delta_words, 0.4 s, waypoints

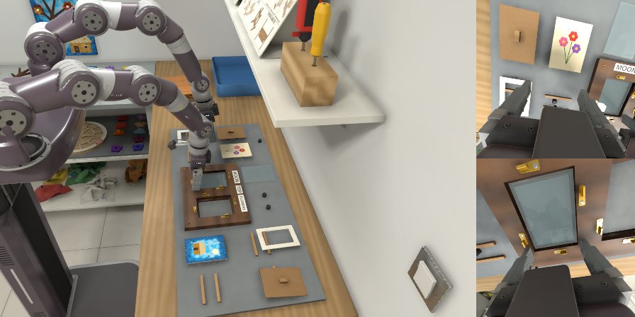R -128 867 967, -12 99 -1, 16 1 -99, 94. L -81 804 1168, 17 98 2, 17 -1 -99, 94. Base. Camera 1709, 2 62 78, 100 -3 0

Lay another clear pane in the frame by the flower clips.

R right 10 up 40 near 20 tipaway 0 L right 30 near 40 tipaway 0 B500500500
